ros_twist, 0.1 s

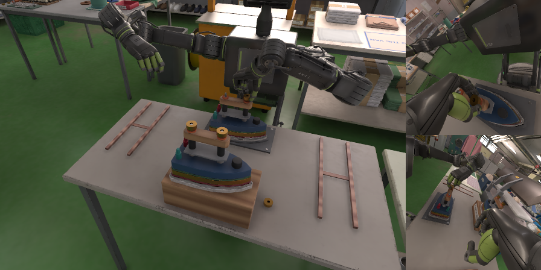R 438 -302 252, -3 20 -98, 33 93 18, 20, tips 16 22 106, 17 71 107, 6 44 74, -10 41 66, -22 39 59. L 358 19 182, 0 1 -100, 65 76 1, 19, tips 16 -29 124, 24 -62 125, 6 -63 125, -10 -42 56, -22 -42 51. Base. Camera 1165 142 667, -72 -26 -64, -34 94 0

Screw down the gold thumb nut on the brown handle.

right_twist: {linear: {x: 0.000, y: 0.000, z: 0.000}, angular: {x: 0.00, y: 0.00, z: 0.00}}
right_gripper: {position: 0.021}
right_thumb: {thumb_x: 0.000, thumb_y: 0.000, thumb_z: 0.000}
right_index: {index_x: 0.000, index_y: 0.000, index_z: 0.000}
right_middle: {middle_x: 0.000, middle_y: 0.000, middle_z: 0.000}
right_ring: {ring_x: 0.000, ring_y: 0.000, ring_z: 0.000}
right_little: {little_x: 0.000, little_y: 0.000, little_z: 0.000}
left_twist: {linear: {x: 0.000, y: 0.000, z: 0.000}, angular: {x: -0.02, y: 0.04, z: -1.92}}
left_gripper: {position: 0.004}
left_thumb: {thumb_x: 0.000, thumb_y: 0.000, thumb_z: 0.000}
left_index: {index_x: 0.000, index_y: 0.000, index_z: 0.000}
left_middle: {middle_x: 0.000, middle_y: 0.000, middle_z: 0.000}
left_ring: {ring_x: 0.000, ring_y: 0.000, ring_z: 0.000}
left_little: {little_x: 0.000, little_y: 0.000, little_z: 0.000}
cmd_vel: {linear: {x: 0.000, y: 0.000}, angular: {z: 0.00}}
